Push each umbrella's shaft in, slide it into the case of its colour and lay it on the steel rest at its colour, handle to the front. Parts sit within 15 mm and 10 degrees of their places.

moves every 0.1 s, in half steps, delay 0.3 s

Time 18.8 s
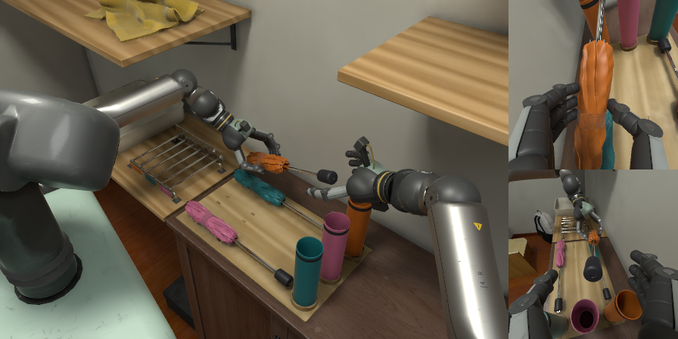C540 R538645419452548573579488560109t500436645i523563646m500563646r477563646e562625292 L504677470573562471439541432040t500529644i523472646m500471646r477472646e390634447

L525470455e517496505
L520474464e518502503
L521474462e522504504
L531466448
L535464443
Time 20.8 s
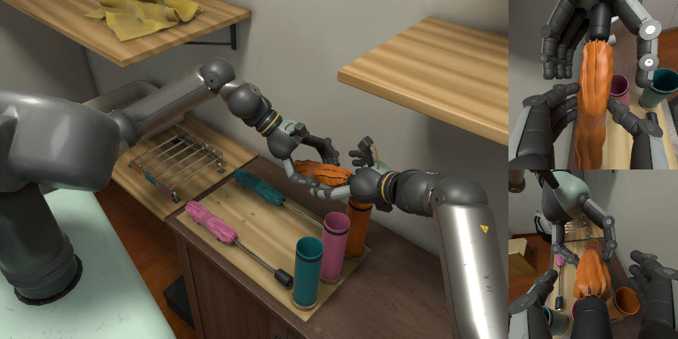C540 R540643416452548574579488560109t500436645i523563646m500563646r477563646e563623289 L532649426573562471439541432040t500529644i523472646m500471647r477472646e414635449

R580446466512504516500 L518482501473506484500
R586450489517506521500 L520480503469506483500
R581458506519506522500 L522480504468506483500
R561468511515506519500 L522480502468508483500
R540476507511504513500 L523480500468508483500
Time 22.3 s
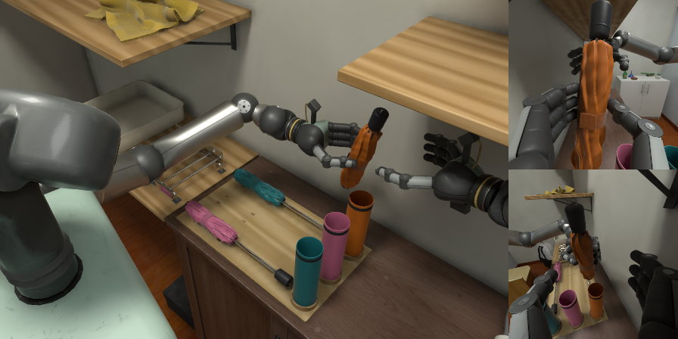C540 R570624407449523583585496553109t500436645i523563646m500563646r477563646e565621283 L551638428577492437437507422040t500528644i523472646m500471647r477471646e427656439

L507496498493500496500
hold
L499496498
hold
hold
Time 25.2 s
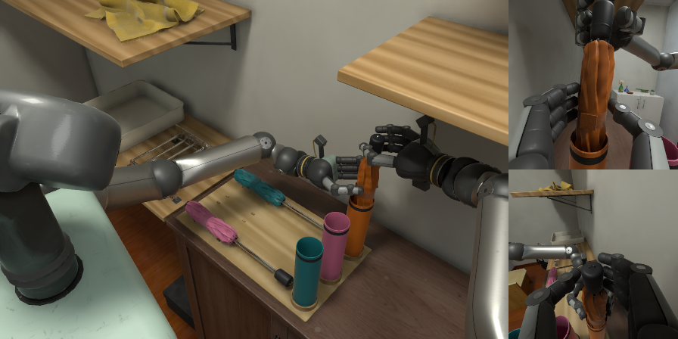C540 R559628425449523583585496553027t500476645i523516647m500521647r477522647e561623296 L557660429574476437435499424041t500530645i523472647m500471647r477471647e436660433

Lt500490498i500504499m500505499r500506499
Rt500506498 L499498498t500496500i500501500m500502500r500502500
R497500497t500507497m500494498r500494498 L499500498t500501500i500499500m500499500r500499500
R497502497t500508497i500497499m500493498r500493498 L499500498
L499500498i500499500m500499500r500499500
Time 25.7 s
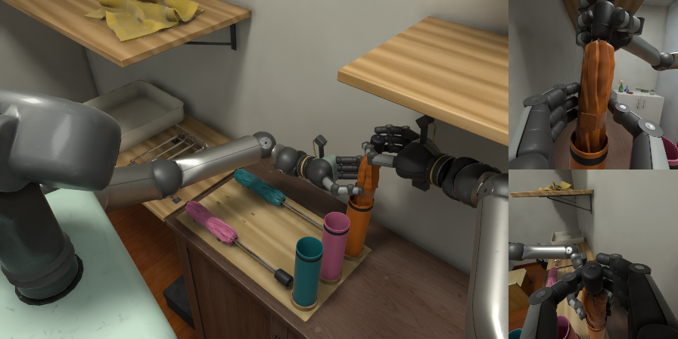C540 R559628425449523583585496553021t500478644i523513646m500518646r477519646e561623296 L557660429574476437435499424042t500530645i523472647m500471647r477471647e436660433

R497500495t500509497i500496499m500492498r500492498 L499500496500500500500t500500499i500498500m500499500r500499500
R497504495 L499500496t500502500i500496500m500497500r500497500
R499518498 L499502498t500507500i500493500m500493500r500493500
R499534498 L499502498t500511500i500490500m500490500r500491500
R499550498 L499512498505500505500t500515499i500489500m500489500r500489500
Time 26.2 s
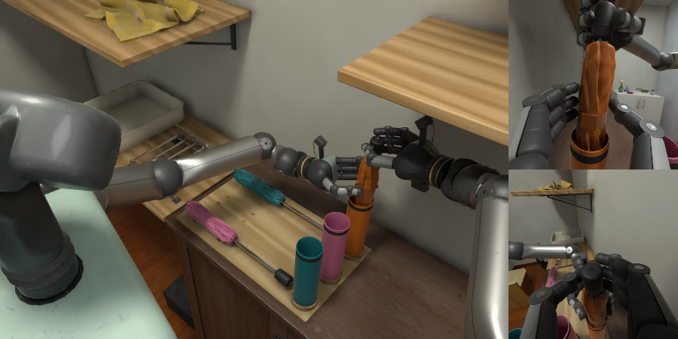C540 R559629425449523583584496553020t500479644i523512645m500517646r477518646e561623296 L557661429574476437435499424046t500533645i523470647m500469647r477469647e437660433

R499558496i500496499r500492498 L497524497511500511500t500510500i500491500
R497562495 L496536499516500517500t500504500i500495500
R497564497 L496544499521500522500
R497560497t500509497m500494498 L496550499522500525500
R497554497 L496554499524502525500
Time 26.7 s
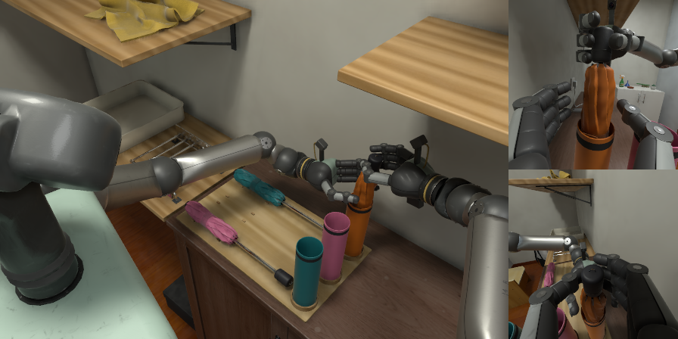C540 R559643425449523583585496553017t500480643i523509645m500515646r477517646e560630296 L557667429575486436435499424072t500546645i523457647m500457647r477457647e436658435

R497540497 L496552499524502525500
R497530497 L496552499526500526500e511470513
R499520498 L497552497524500525500e514472510
R497514497 L499544498521500522500
R497508495 L499534498516500517500
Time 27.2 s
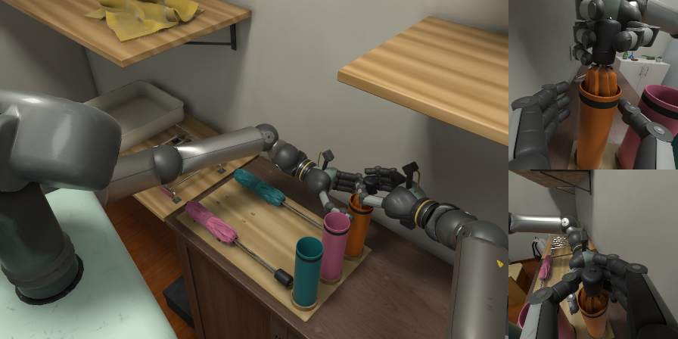C540 R559656425449523583585496553017t500480643i523509645m500515646r477517646e559636296 L557681429574515435434500425072t500546645i523456647m500456647r477456647e437653438

R499502496 L499520498511500511500
L499510498506500508500
hold
L497500495
hold
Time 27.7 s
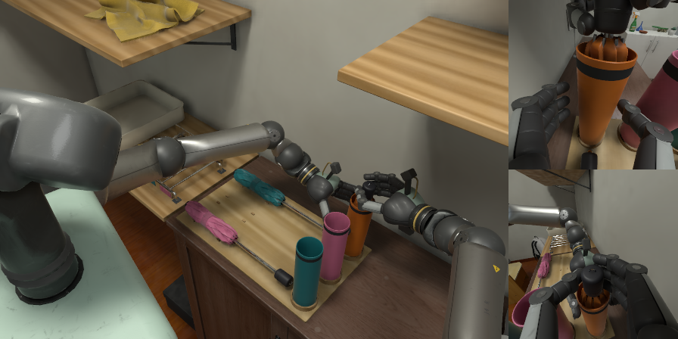C540 R559660425449523583585496553017t500480643i523509645m500515646r477517646e558637296 L557691429570537439434500425072t500546645i523456647m500456647r477456647e439648440

hold
L499496498
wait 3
Rt500508498i500498499r500492498
hold
hold
Rt500504499i500499500m500497499r500496499 L498500491t500496500i500503500m500503500r500503500
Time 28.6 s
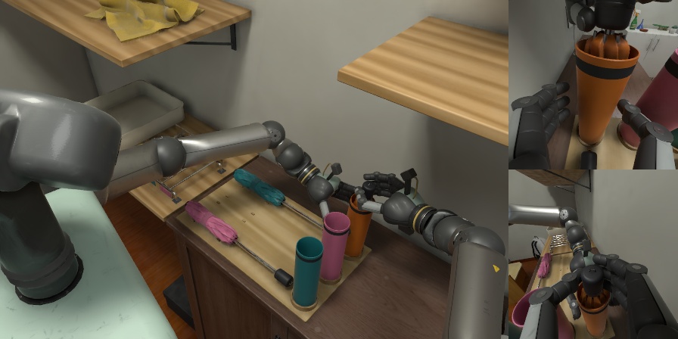C540 R559660425449523583585496553017t500480643i523509645m500515646r477517646e558637296 L557692429570537439434500425072t500546645i523456647m500456647r477456647e439648439

Rt500500499i500501500m500501500r500501500 L500500485t500493500i500507500m500507500r500507500
L501500482t500490500i500510500m500510500r500510500
Rt500500499i500501500m500501500r500501500 L500500484t500489500i500511500m500511500r500511500
Rt500499500i500502500m500502500r500501500 L501500490t500496500i500502500m500502500r500502500
R500496494t500498500i500502500m500502500r500502500 Lt500487498i500505499m500505499r500506499
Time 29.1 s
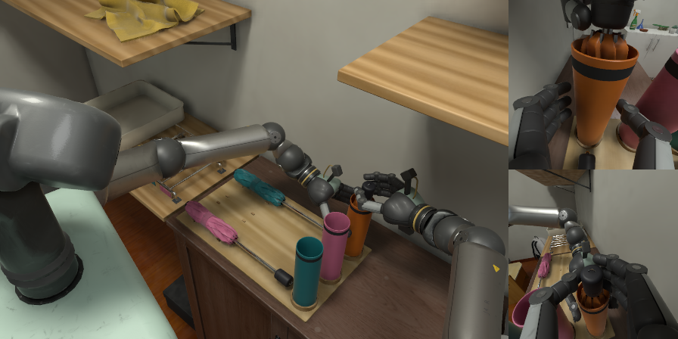C540 R559660425449523583585496553018t500479643i523509645m500515646r477518647e558637296 L557692427570537439434500425061t500541645i523462647m500462647r477462647e439649439

R506490485t500494501i500507501m500506500r500506500 Lt500475493i500511497m500512497r500513497
R514480473t500490501i500515501m500511500r500509500 Lt500467488i500516496m500518496r500519496
R522470458t500487501i500519501m500514500r500512500e514482471 L497498495t500469489r500519496
R529464448t500486501i500519501m500514500r500512500e517478463 L497494495t500467488i500518496m500522495r500523495
R530462446t500485501i500516501m500513500r500512500e514480466 L497476495t500469489
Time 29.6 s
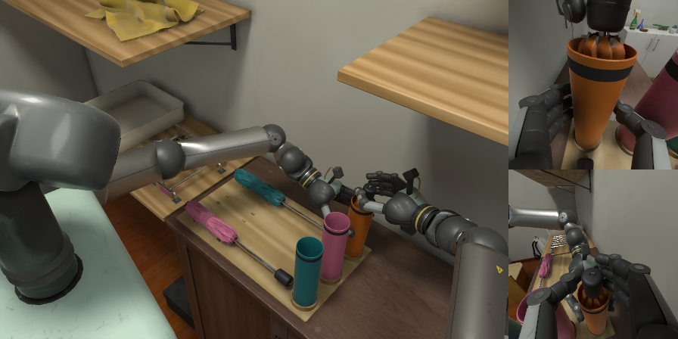C540 R561657423449523583585496553029t500474644i523516645m500521646r477523647e559637294 L557692427570537439434500425051t500534644i523468646m500465646r477465646e439650439

R527462449t500486500i500514500m500512500r500512500e509480467 L497452495i500517496m500521495r500522495
R517472461t500490500i500510500m500509500r500509500 L494428498502502499500t500470490m500520496
R512480472t500495500 L484416506505502497500i500516497r500521496
R504488487t500499500 L461432522513502491500t500471491
R500494494t500501500 L437458538522504488500
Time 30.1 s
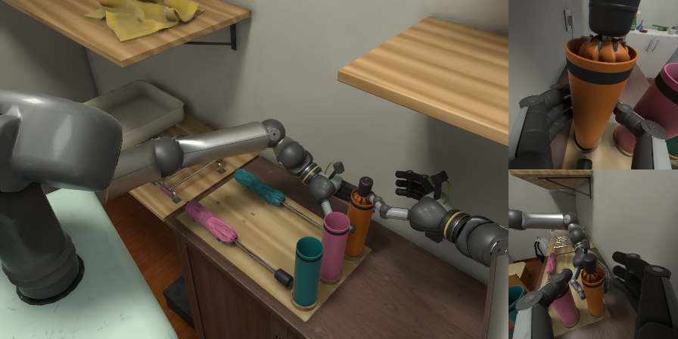C540 R568649410449523583585496553067t500456645i523540646m500540646r477540647e563632283 L557684426570538439434501425050t500534644i523468646m500466646r477465646e437647441

L419486550527506485500
L415504551530508483500
L415510551532508484500t500471491i500514497m500518496r500519496e421480515
R499498498 L415510551530508483500e422476511
L415510551530506483500
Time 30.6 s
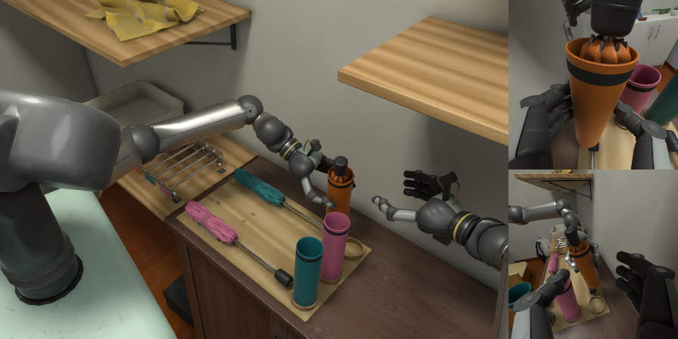C540 R569647408449523583585496553070t500455645i523543646m500542646r477542647e563631282 L543675436571542444432521429050t500534644i523469646m500466646r477465647e423644446

L415510551530506483500t500472491
L415510553532508484500
L418510550532508484500
L415512551532506482500
L413512550530506483500
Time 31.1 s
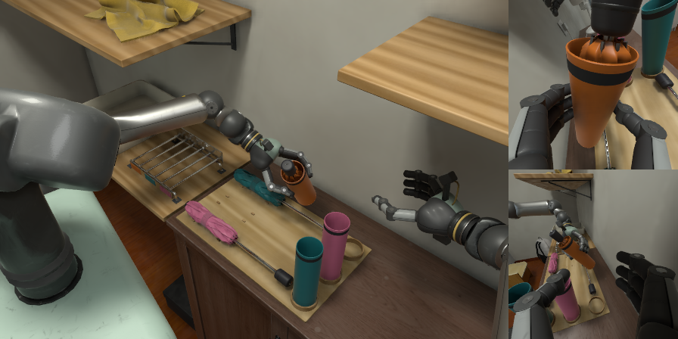C540 R569647409449523583585496553070t500455645i523543646m500542646r477542647e563631282 L517678452575546453434553447050t500534644i523469646m500466646r477465647e396637448

L415510551531508486500
L415510551532508488500
L415510551531508492500
L413510552533510495500
L413508552532512498500
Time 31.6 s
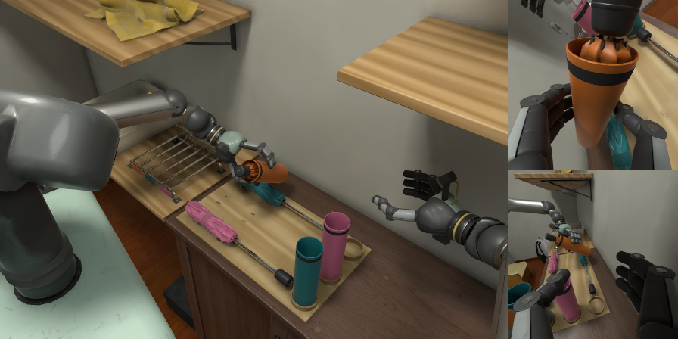C540 R569647409449523583585496553070t500455645i523543646m500542646r477542647e563631282 L494682468579548462441575471050t500534644i523469646m500466646r477465647e378628445

L411508552532512503500
L414508548533512507500
L417508545532512511500
L422506542531512515500
L424504541531512517500
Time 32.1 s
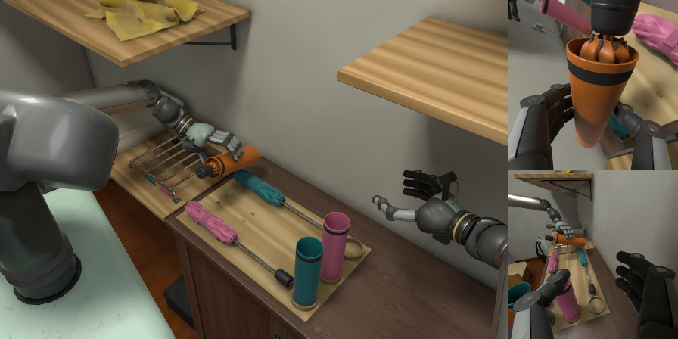C540 R569647409449523583585496553070t500455645i523543646m500542646r477542647e563631282 L469686483575559470439579502050t500534644i523469646m500466646r477465647e370619443

L427504540530512519500
L429506538528512518500
L429506538528512518500
L427506538530512519500
L427504538530512519500
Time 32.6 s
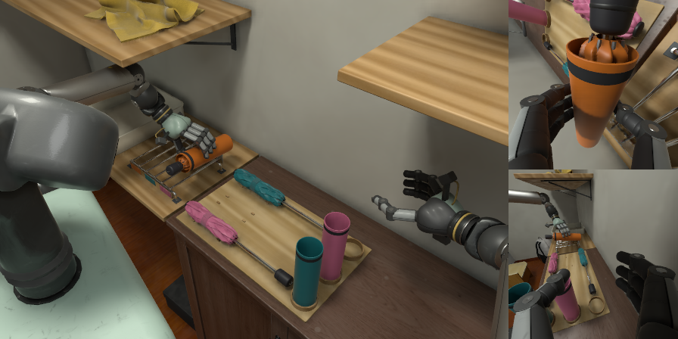C540 R569647409449523583585496553070t500455645i523543646m500542646r477542647e563631282 L448689496562576481430565530050t500534644i523469646m500466646r477465647e369617442

L427504540530512519500
L427506540530512519500
L427506538531512517500
L427506538531510517500
L427508540528510518500
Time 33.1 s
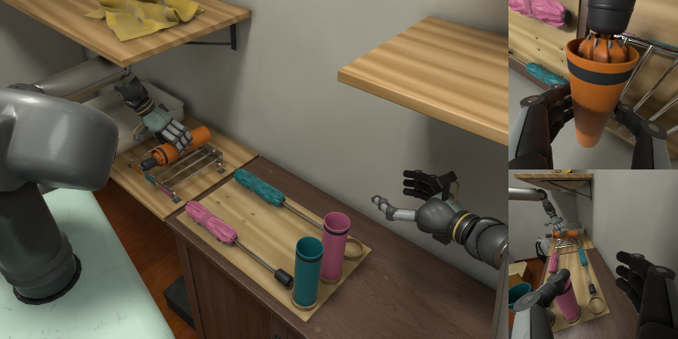C540 R569647409449523583585496553070t500455645i523543646m500542646r477542647e563631282 L428692508546589498426540554050t500534644i523469646m500466646r477465647e366613441

L431510545525510515500
L439514547520508512500
L455512541512504508500
L472508532
L488502513502500501500
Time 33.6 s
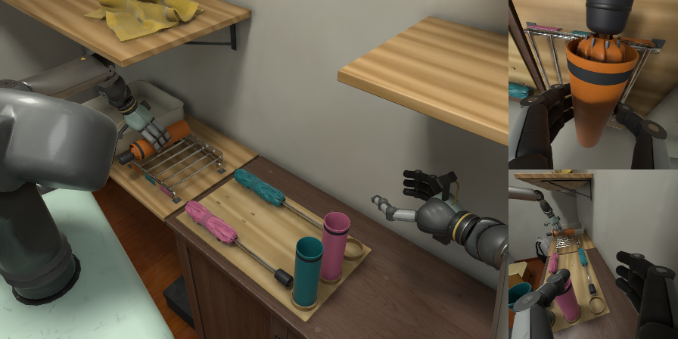C540 R569647409449523583585496553070t500455645i523543646m500542646r477542647e563631282 L409696521534593516428514568050t500534644i523469646m500466646r477465647e363611439

L498498501
hold
L499494496
hold
L499496496
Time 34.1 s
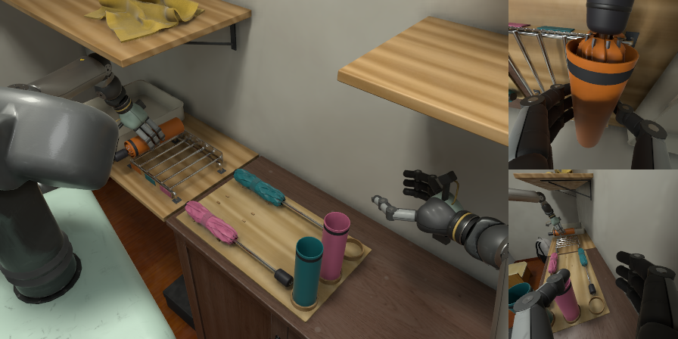C540 R569647409449523583585496553070t500455645i523543646m500542646r477542647e563631282 L405698526532593518428512568050t500534644i523469646m500466646r477465647e367614441

hold
hold
hold
R501498496 L500494494
hold
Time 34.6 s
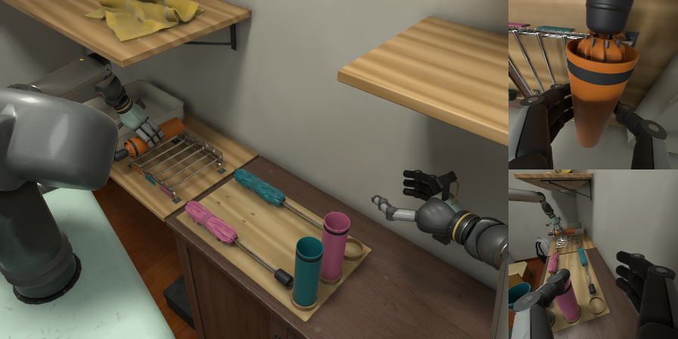C540 R569647409449523583585496553070t500455645i523543646m500542646r477542647e563631282 L405698526532593518428512568050t500534644i523469646m500466646r477465647e367614441

hold
hold
L504506501503498497500
L509518507505498495500
L509522507504498495500
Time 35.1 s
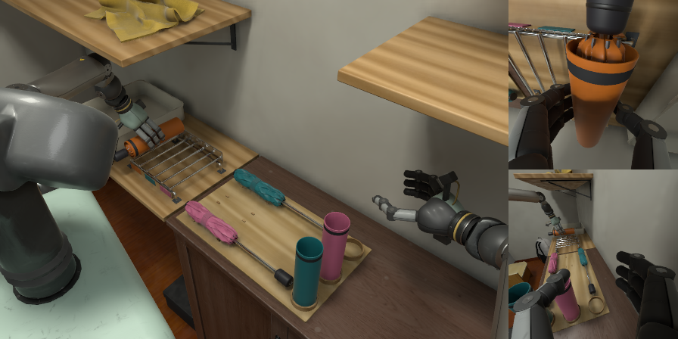C540 R569647409449523583585496553070t500455645i523543646m500542646r477542647e563631283 L405697526532593518428512568050t500534644i523469646m500466646r477465647e366614441

L507522504503498497500
L502520501
L501516496
L499506496
hold
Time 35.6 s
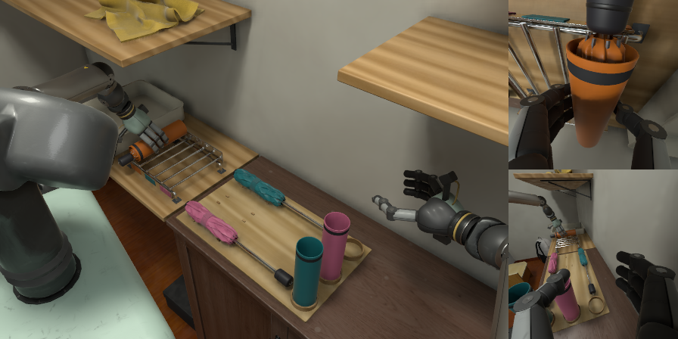C540 R569647409449523583585496553070t500455645i523543646m500542646r477542647e563631283 L407704529535591521427512567050t500534644i523469646m500466646r477465647e367616441

hold
hold
R479498494499500498500t500497500i500504500m500504500r500504500 Lt500485497i500507499m500509499r500510499
R454496495496498493500t500494500i500507500m500507500r500507500 Lt500499500i500501500m500501500r500501500
R429492495493496490500t500490500i500510500m500510500r500510500 L499494496t500501500i500499500m500499500r500499500
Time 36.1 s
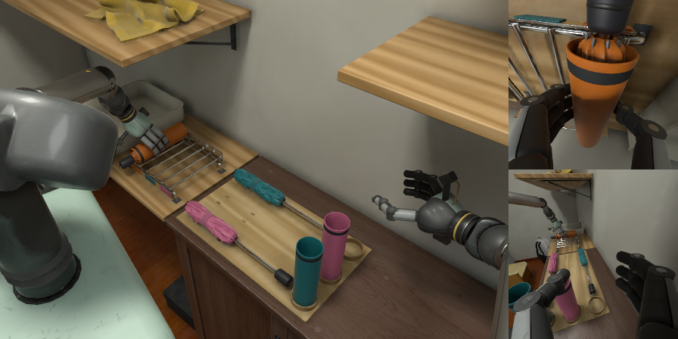C540 R569647409449523583585496553070t500455645i523543646m500542646r477542647e563631283 L407706529535591521427512567050t500534644i523469646m500466646r477465647e368617441

R412492494489494487500t500489500i500511500m500511500r500511500
R402494493490494485500t500488500i500511500m500512500r500512500 L499494496t500500499i500499500m500499500r500499500
R400492493490494485500t500488500i500511500m500511500r500511500e502490499 L499494496i500499500m500499500r500499500
R405492492489494487500i500507500 L499492496t500503500i500496500m500496500r500496500
R412492494489494487500 L499486496501500498500r500497500
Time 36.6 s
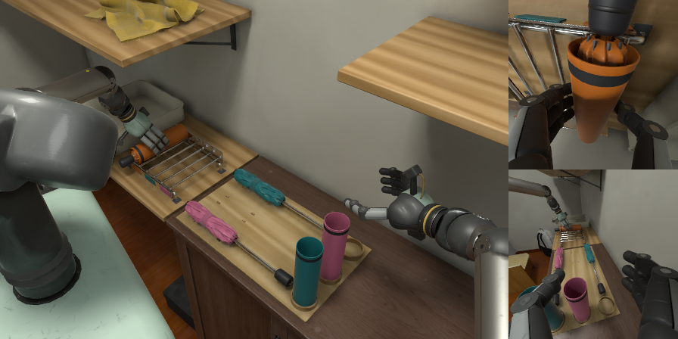C540 R550647408449535579582491557094t500444645i523556647m500556647r477556647e563633279 L407705529535591522427512567055t500538645i523466647m500464647r477464647e368617441

R433496496491496489500 L489478487505500495500m500498500
R454496495494498492500t500499500 L480468476511500491500t500501500i500499500e445442468
R474496495 L471452463517498484500i500498500e430424447
R489496495500498500500 L471446455518496480500
L499456450507488481500
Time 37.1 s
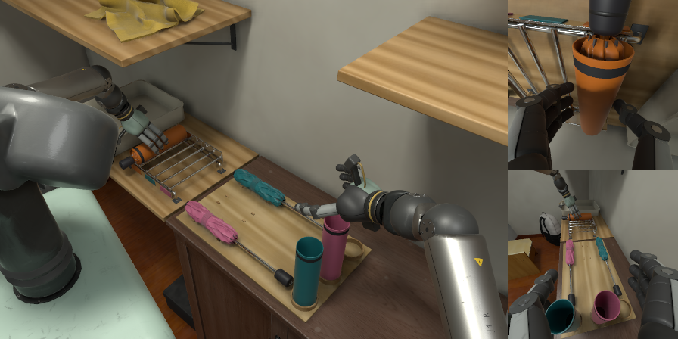C540 R530646408451546573579488560109t500436645i523562647m500563647r477563647e564630280 L405702528537590524427512568061t500540645i523463647m500461647r477461647e365614440

L537472456496480484500
L562488465488474490500
L569498469483472493500
L573500469481472493500
L571496468481472493500
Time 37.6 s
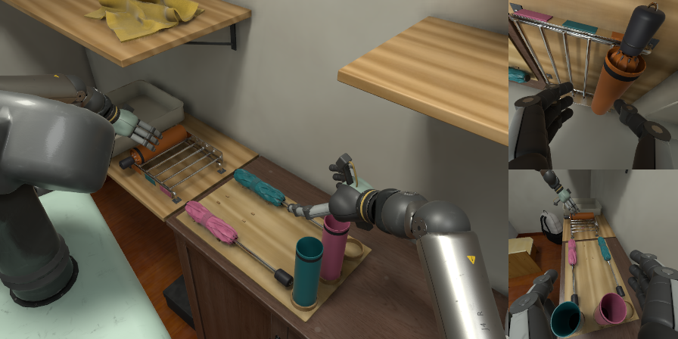C540 R528646407450547573578488561110t500435645i523562647m500563647r477563647e564630282 L409691516546582535420520557062t500541645i523462647m500461647r477461647e350598427

L569496469481472493500
L573498471481470493500
L572498472481470495500
L570500472481472495500
L568500471481472495500
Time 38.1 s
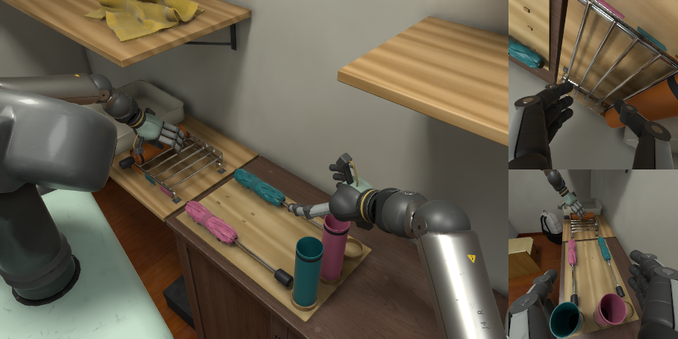C540 R528646407450547573578488561110t500435645i523562647m500563647r477563647e564630282 L429692509542585532410534528062t500541645i523462647m500461647r477461647e353602431

L568500471478472496500
L568502471478474498500
L570502474478474498500
L568502473478474498500
L563504474477472500500
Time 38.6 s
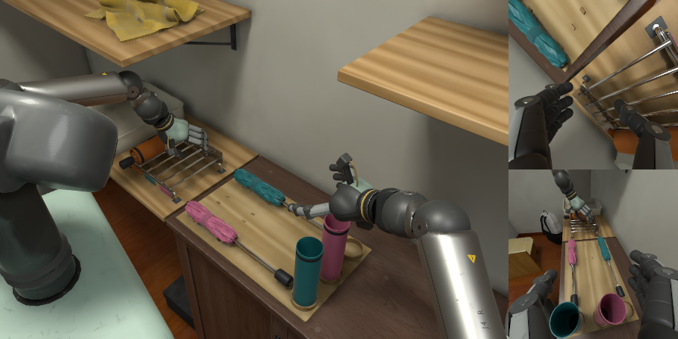C540 R528646407450547573578488561110t500435645i523562647m500563647r477563647e564630282 L448693501538589525409541496062t500541645i523462647m500461647r477461647e363611439

L563504474477474500500
L565504475479474500500
L563504474479474500500e570524524
L565504475477474500500
L563504476477474500500
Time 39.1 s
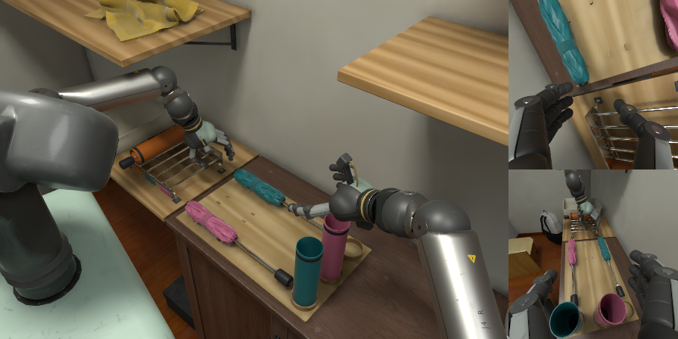C540 R528646408450547573578488561110t500435645i523562647m500563647r477563647e564630282 L466695495534593514414537464062t500541645i523462647m500461647r477461647e379621446

L563506474477474500500
L561504476477476500500
L554504478479478500500e564504508
L540502482485484500500e548490507
L527498487490488499500
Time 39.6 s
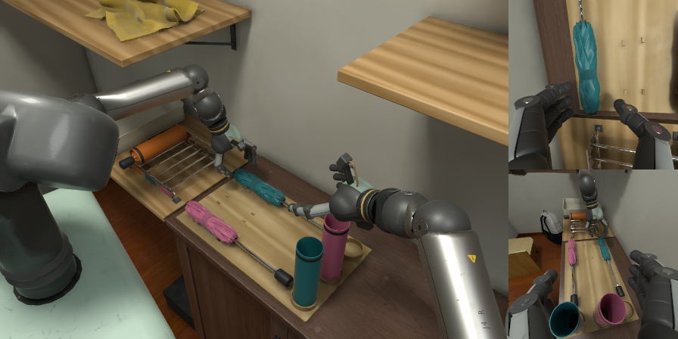C540 R528646407450547573578488561110t500435645i523562647m500563647r477563647e564630282 L484697488532595501427526437062t500541645i523461647m500461647r477461647e398626451

L513498491
hold
Le506494502
hold
hold
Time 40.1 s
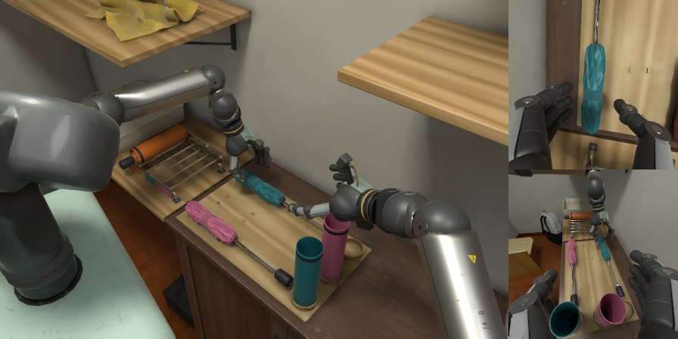C540 R528646407450547573578488561110t500435645i523562647m500563647r477563647e564630282 L491698485533594496433520429062t500541645i523461647m500461647r477461647e404625451

hold
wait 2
L498498499
hold
L501498498
hold
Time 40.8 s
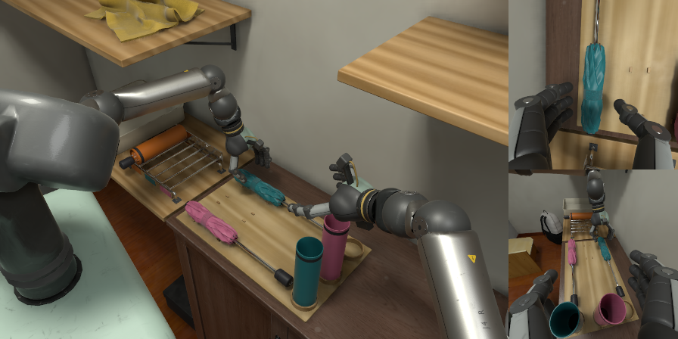C540 R528646407450547573578488561110t500435645i523562647m500563647r477563647e564630282 L491698485533594496433520429062t500541645i523461647m500461647r477461647e404624452

hold
L505516497t500501500i500498500m500498500r500498500
L512536495t500502500
L518550495i500498500m500498500
L521554493
L518546495
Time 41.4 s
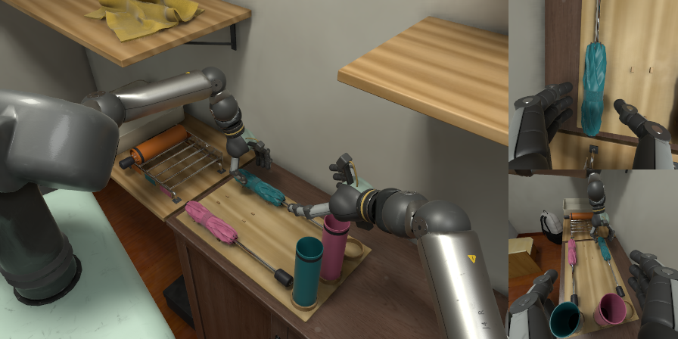C540 R528646407450547573578488561110t500435645i523562647m500563647r477563647e564630282 L492702486533594496433520429063t500541645i523460647m500460647r477460647e406626451

L512536495
L505518495
hold
hold
L499498498t500498500i500502500m500502500r500502500
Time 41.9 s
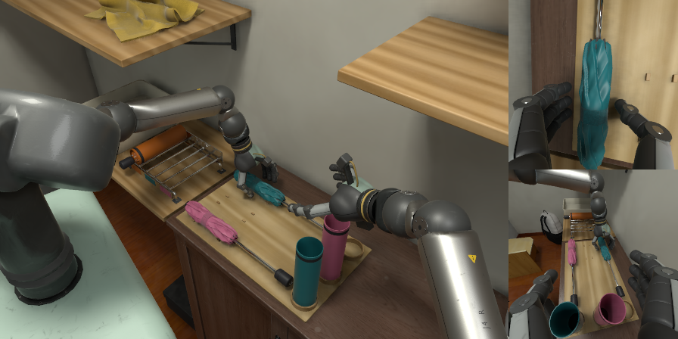C540 R528646408450547573578488561110t500435645i523562647m500563647r477563647e564630282 L496714485532594496433520429065t500542645i523460647m500460647r477460647e411631451

L501500498t500494500i500505500m500505500r500505500
Lt500491500i500509500m500509500r500509500
Lt500489500i500511500m500511500r500511500
Lt500488500i500511500m500511500r500511500
Lt500496500i500502500m500502500r500502500
Lt500487496i500505498m500505498r500505498
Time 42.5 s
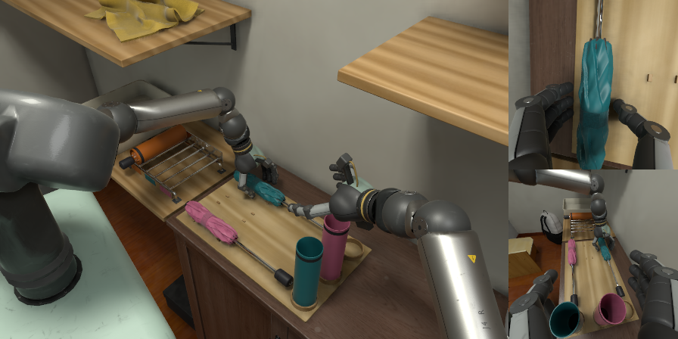C540 R528646407450547573578488561110t500435645i523562647m500563647r477563647e564630282 L497714485533594496433520429053t500537645i523466647m500466647r477466647e411631451

L499494498t500475491i500511496m500512496r500511496
L497476495t500468487i500517495m500517495r500516495
L496454493499500496500t500470488
L489442480494504484500t500468487i500519495m500520495r500518496
L480438467489508474500
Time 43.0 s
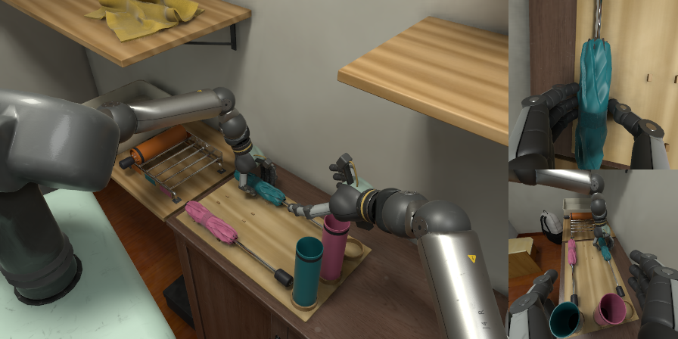C540 R528646408450547573578488561110t500435645i523562647m500563647r477563647e564630282 L496714485532595496433520429041t500529644i523471646m500471646r477472646e410631451

L475442464488508470500
L475444462486508467500r500518495
L478446461487510465500
L478448461487510465500
L477450462486510469500
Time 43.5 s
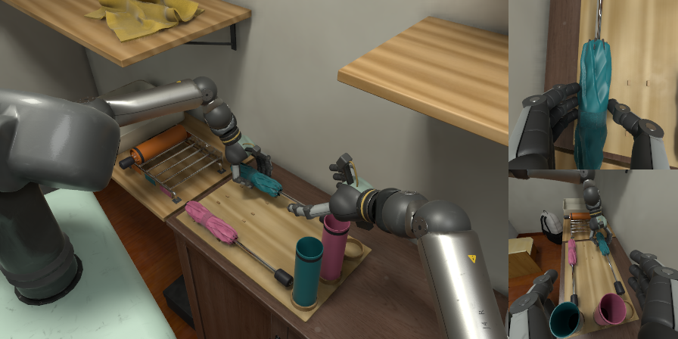C540 R528646407450547573578488561110t500435645i523562647m500563647r477563647e564630282 L493699478550586488434528430040t500529644i523472646m500472646r477473646e391627449

L481452465487508471500
L485462473490506476500
L489474480492506483500
L495486488496504491500
hold
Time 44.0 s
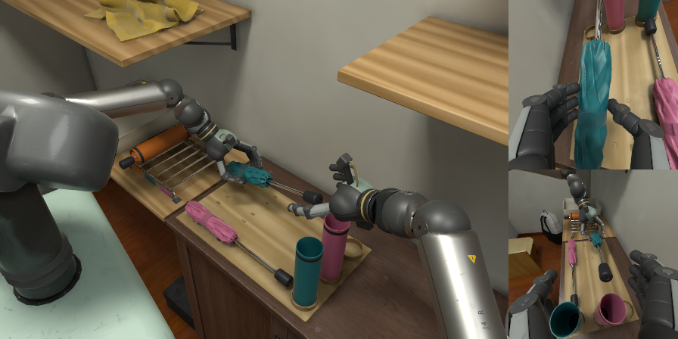C540 R528646407450547573578488561110t500435645i523562647m500563647r477563647e564630282 L488685469570567474438539432040t500529644i523472646m500472646r477473646e374620444

hold
hold
R500494494 L508486479
R500490492502502501500 L522474460
L535462443
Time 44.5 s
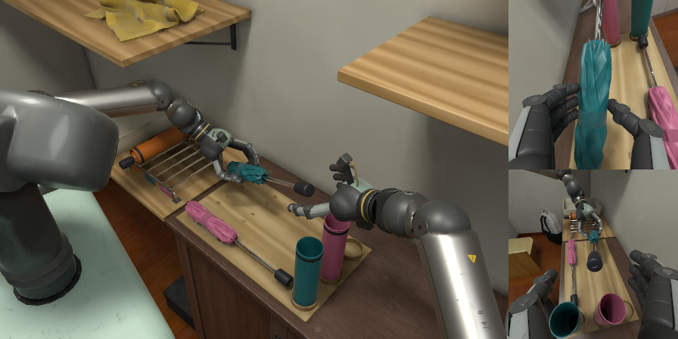C540 R528646408450547573578488561110t500435645i523562647m500563647r477563647e564630282 L487683467573562471439541432040t500529644i523472646m500472646r477473646e372620444

L542456433
L545454429
L541458435
L534464445
L527472456e517502507
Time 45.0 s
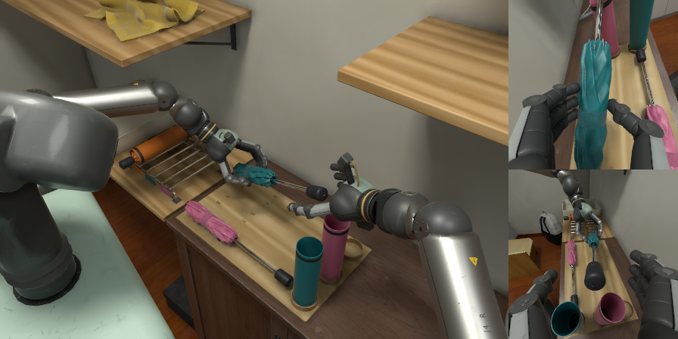C540 R528645407451547574579488560110t500435645i523562647m500563647r477563647e564630281 L494676456573562471439541432040t500529644i523472646m500472646r477473646e372619444

L522474465
L523474463
L529468450
L538462440
L541460437501500498500
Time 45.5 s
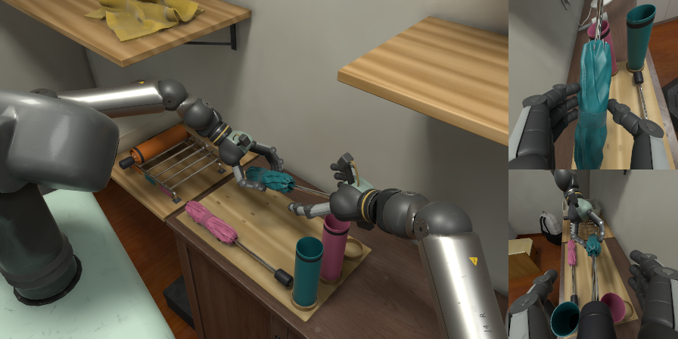C540 R529644407451546574579488560110t500435645i523562647m500563647r477563647e564630280 L503668443573563472439540432040t500529644i523472646m500472646r477472646e377620446

L544456431
L545454429
L542454433
L535462443
L527470456
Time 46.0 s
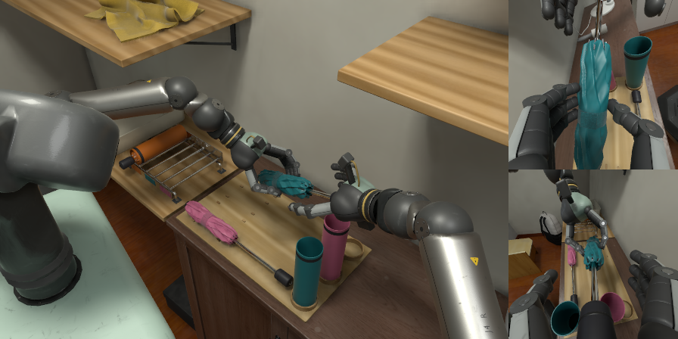C540 R529644407451547574579488560110t500435645i523562647m500563647r477563647e564630281 L514658427573562472439541432040t500529644i523472646m500472646r477473646e388623449

L520476464
L516480471
L509486482
R495500496
R502494484 L503490488
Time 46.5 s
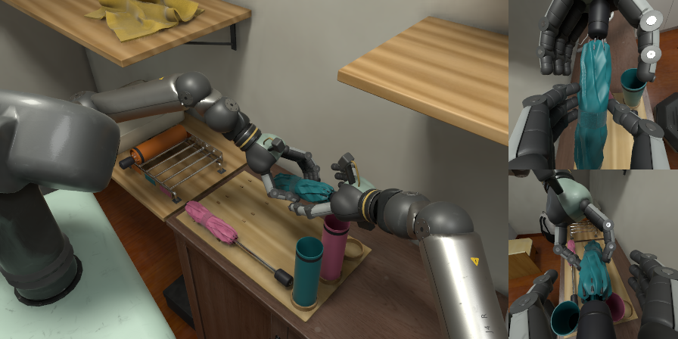C540 R529644407451547574579488560110t500435645i523562647m500563647r477563647e564630280 L521651416573562472439540432040t500529644i523472646m500472646r477473646e399625451

R516482467
R532466445 L503492490493502496500
R542454425503500503500e506480433 L499490487486504492500
R533448412507502510500e500494413 L497484482479504488500
R518448407510504515500e490508402 L498480479473506484500
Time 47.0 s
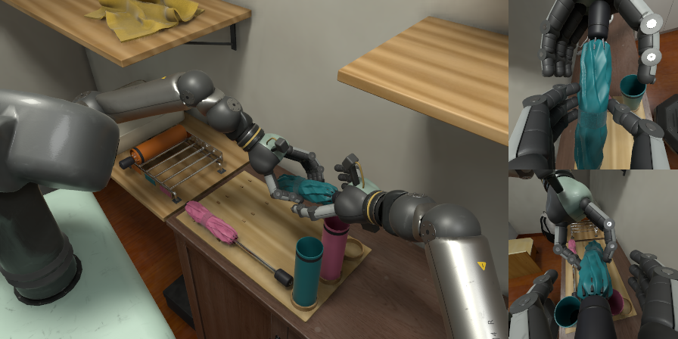C540 R530642403451547574579488560110t500435645i523562647m500563647r477563647e564629277 L522649414573561471439541432040t500529644i523472646m500472646r477473646e400625451

R503452407515506519500e480520393 L498478479469506483500
R495458415519508522500e473522395 L498476479466506482500
R491468437515506521500e473520420 L498478479468506483500
R492478456510504515500 L498480477468508483500
R496490478506502508500 L498484477468508483500
